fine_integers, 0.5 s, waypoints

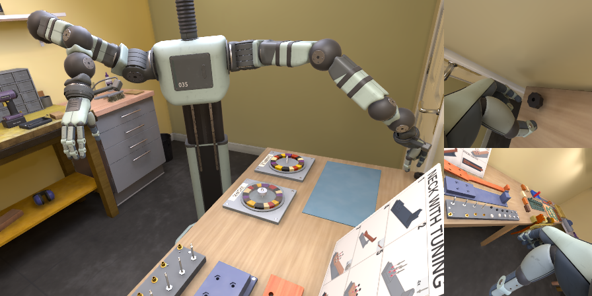R 519 -231 272, 0 0 -100, 100 0 0, 81, tips 13 -10 103, 18 89 104, 3 90 105, -11 90 102. L 381 697 43, 0 -1 -100, 40 -92 0, 26, tips 13 -13 105, 13 -66 105, 5 -37 62, -8 -34 55. Base. Camera 1124 117 526, -90 -3 -43, 1 100 -9
51860,-23136,27223,22211,22175,16,8060,1254,-1035,10329,1775,8898,10428,331,8962,10528,-1054,8989,10218,38060,69659,4288,30697,6441,-58,2591,1268,-1263,10452,1282,-6568,10535,526,-3659,6245,-838,-3416,5521,0,0,0

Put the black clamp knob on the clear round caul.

51813,-23243,27176,22222,22223,-6,8060,1251,-1033,10330,1776,8897,10428,329,8961,10529,-1056,8988,10219,38078,71459,4088,30719,6484,24,2580,1271,-1237,10452,1281,-6634,10536,529,-3685,6174,-840,-3415,5531,-39,15,1
